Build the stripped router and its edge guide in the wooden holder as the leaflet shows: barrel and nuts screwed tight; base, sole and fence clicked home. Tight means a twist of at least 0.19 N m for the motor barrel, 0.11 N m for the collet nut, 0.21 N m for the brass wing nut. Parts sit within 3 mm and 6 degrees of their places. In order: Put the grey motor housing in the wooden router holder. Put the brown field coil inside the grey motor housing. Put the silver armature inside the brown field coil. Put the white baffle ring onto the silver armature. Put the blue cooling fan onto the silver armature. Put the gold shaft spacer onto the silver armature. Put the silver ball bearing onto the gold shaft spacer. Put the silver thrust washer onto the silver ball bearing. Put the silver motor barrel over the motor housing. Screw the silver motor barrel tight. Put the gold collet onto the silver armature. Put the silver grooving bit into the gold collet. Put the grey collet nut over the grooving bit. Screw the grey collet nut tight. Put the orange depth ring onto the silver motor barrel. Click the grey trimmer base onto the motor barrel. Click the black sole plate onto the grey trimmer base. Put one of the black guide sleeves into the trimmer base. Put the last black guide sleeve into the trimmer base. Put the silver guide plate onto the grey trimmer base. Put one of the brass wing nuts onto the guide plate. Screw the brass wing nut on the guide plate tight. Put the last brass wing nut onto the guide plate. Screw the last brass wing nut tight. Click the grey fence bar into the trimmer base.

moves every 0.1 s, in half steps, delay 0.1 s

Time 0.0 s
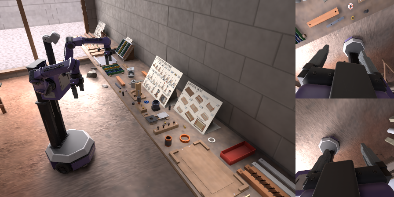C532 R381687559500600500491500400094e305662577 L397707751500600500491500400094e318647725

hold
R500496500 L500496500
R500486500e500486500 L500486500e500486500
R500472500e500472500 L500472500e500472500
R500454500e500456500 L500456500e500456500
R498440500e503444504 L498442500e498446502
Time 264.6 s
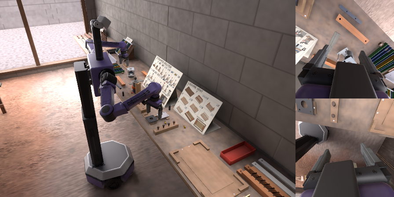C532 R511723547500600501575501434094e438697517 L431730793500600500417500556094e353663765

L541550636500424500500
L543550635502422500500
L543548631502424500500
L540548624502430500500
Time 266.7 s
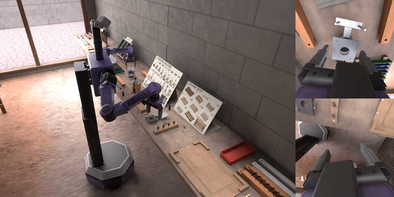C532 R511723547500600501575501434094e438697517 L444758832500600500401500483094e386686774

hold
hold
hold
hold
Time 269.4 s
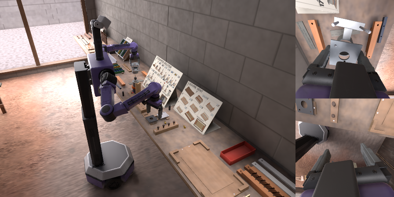C532 R511723547500600501575501434094e438697517 L460733798502600498404501473082e379678774

L533430364496490499500
L527428363496490499500
L521428362496490501500
L515428363496490501500
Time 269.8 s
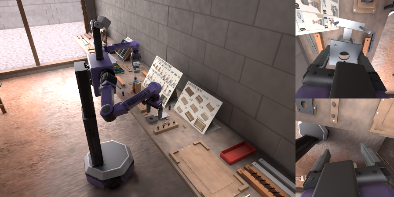C532 R511723548500600501575501434094e438697517 L466722777503600497405502468082e381678774

L509426363496490501500
L503424362496488499500e536492501
L497424363496488499500e543490502
L491424364496488499500e550488499
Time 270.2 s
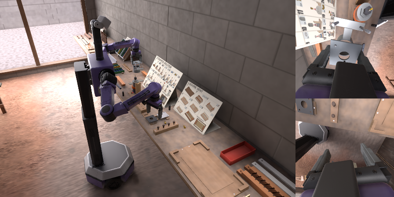C532 R511723547500600501575501434094e438697517 L468711756503600496407501462082e386676775

L489426366496490499500
L490440368496490499500
L489464376496490501500
L491514410
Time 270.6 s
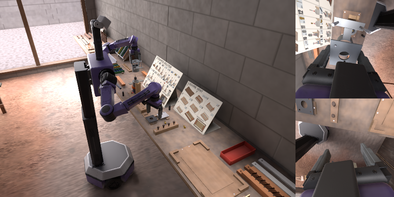C532 R511723547500600501575501434094e438697517 L466700735504600494410501456082e393674774

L494562446
L497592478e492538499
L497598494e482542501
L498590500
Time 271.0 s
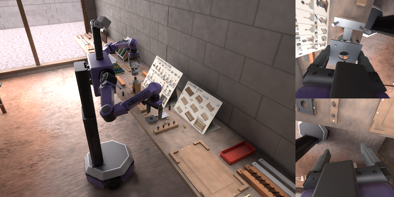C532 R511723547500600501575501434094e438697517 L465703724504600494411500453082e397675774

L498574498
L500550498
hold
hold
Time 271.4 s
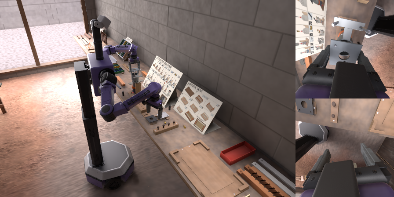C532 R511723548500600501575501434094e438697517 L465717724504600493411500453082e395680774

hold
hold
hold
L500502500
L500506500
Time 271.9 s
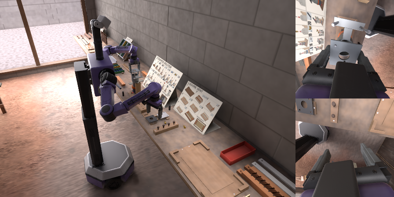C532 R511723547500600501575501434094e438697517 L465720724504600493411500454082e394680774

L500510500
L498510500
L500508498
L500506498
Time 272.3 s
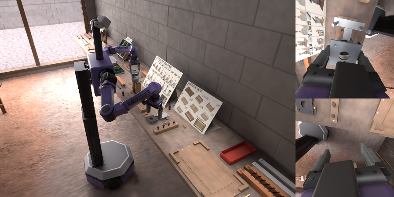C532 R511723547500600501575501434094e438697517 L465721724504600493411500453082e394681774

L501502496
L501500496
L503500494502500502500
L505502491506500503500
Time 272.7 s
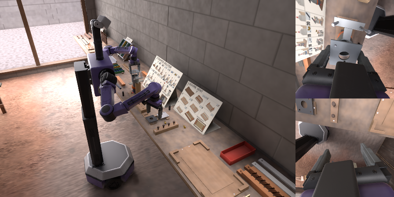C532 R511723547500600501575501434094e438697517 L465722723504600493411500454082e394681774

L507504491511498505500
L507504489511500507500
L503504494509500505500
L501504496
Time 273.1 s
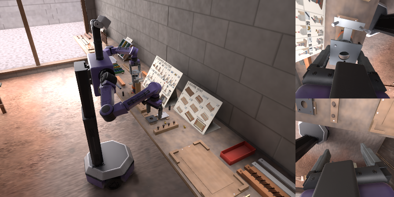C532 R511723547500600501575501434094e438697517 L466722722502600498412500453082e399681773

L500504500
L498502500
hold
hold
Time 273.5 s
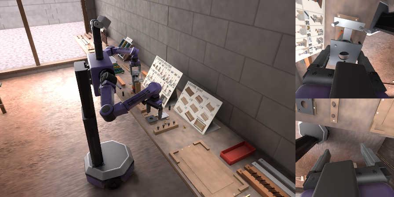C532 R511723547500600501575501434094e438697517 L466723722500600500412500453082e401682773

hold
L500516500e498516500
L500534500
L500552500
L500558500
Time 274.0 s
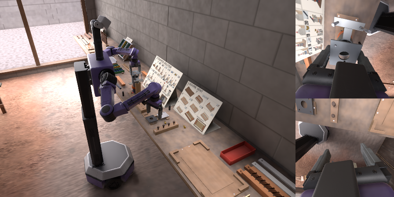C532 R511723547500600501575501434094e438697517 L466724722500600500412500453082e400683773

L500554500
L498544500
L498530500
L500522500
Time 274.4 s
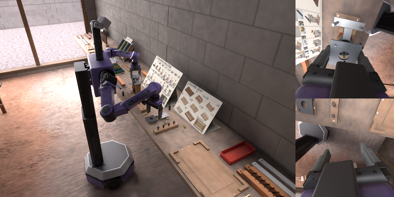C532 R511723547500600501575501434094e438697517 L466734722500600500412500453082e399687773

L500522500
L500524500
hold
hold
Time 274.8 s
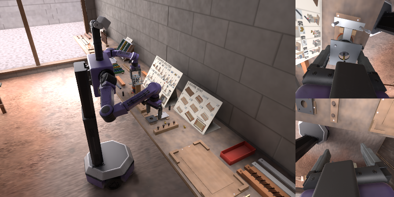C532 R511723547500600501575501434094e438697517 L466735722500600500412500453082e399687773

hold
L500518500
L500514500
L500510500
L498506500
L498502500
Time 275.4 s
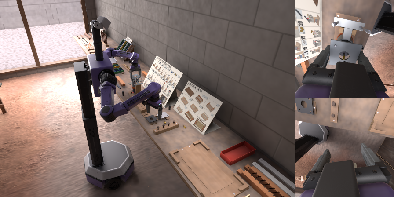C532 R511723547500600501575501434094e438697517 L466735722500600500412500453082e400687773

L498498500
hold
hold
hold
L500498500500500500513
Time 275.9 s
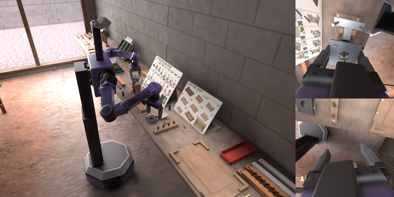C532 R511723547500600501575501434094e438697517 L466735722500600500412500453082e399686773

hold
hold
hold
L500500500
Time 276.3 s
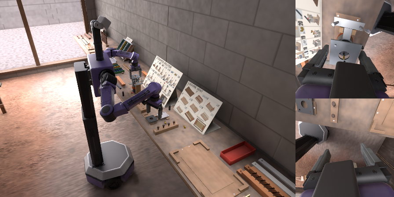C532 R511723547500600501575501434094e438697517 L466735722500600500412500453094e399686773

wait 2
L498478502
L497456508500498500500e498486502
L491438534500488500500e475476508
L481434565500476500500e449468509
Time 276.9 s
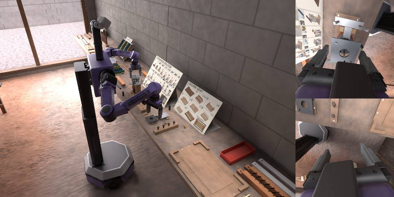C532 R511723547500600501575501434094e438697517 L466731722500600500412500453094e399685773

L470450601500462500500e417464510
L461472625500454500500
L448490636500450500500
L441498638500450502500
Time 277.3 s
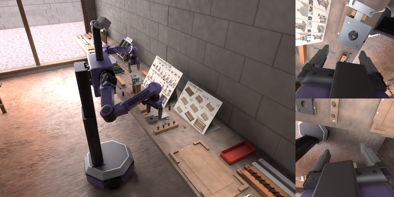C532 R511723547500600501575501434094e438698517 L462724735501600500421500439094e389680774

L430500635500448502500
L421502630500448502500
L411502626500448500500
L404502619500450500500e393458458
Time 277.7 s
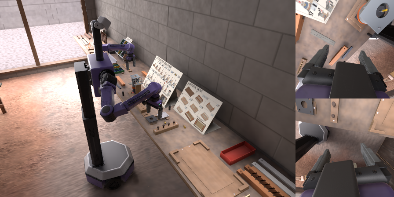C532 R511723547500600501575501434094e438698517 L451724759500600499444500417094e370675772

L396500611500452500500
L397500601502454502500
L409500583502460502500
L426500565502468502500
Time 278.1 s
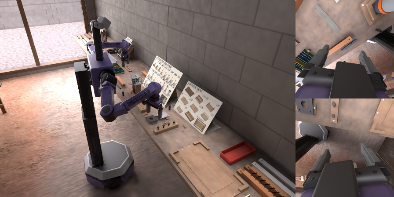C532 R511723547500600501575501434094e438697517 L435724776500600499467500406094e353668766

L453500541500480500500
hold
hold
L498500502
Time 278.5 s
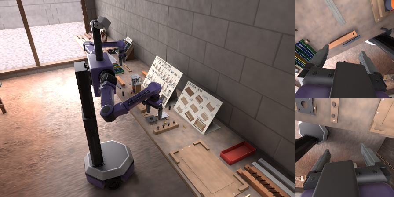C532 R511723547500600501575501434094e438697517 L428724783500600499478500402094e347666761

hold
hold
B500500504
B500500517
R500500502 L498500500 B500500536
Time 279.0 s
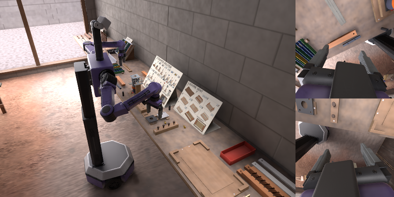C532 R512723548500600501576501434094e439697517 L427724783500600500479500402094e346666761

L496500503 B500500553
R501498504 B500500562
R501498504 B500500564
L498500500 B500500559
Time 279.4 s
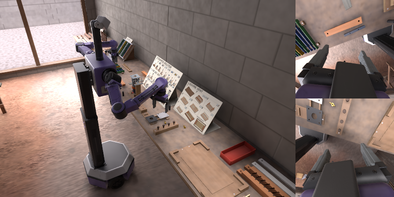C532 R522723565500600501584501445094e455697525 L407724787500600500492500400094e330666753

B500500548
B500500531
R499500496 B500500513
L504500499
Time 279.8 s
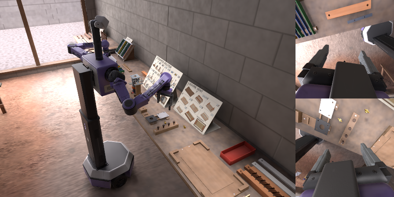C532 R532723586499600500591501458094e471697535 L384724787501600500507500400094e313666743

R499502496
hold
hold
hold
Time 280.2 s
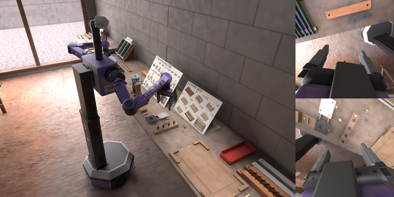C532 R532723585500600501591501458094e471697535 L385724787500600500507500400094e313666743

R498502502500498500500
R488518514500488500500
R474538528500474500500
R458562546500456500500
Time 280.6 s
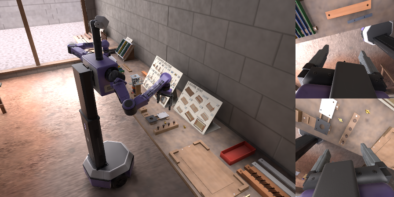C532 R531725586499600500592501461094e470698535 L385724787500600500507500400094e313666743

R446578558500444500500
R439588567500436500500
R435594572502434500500
R434596574502432500500
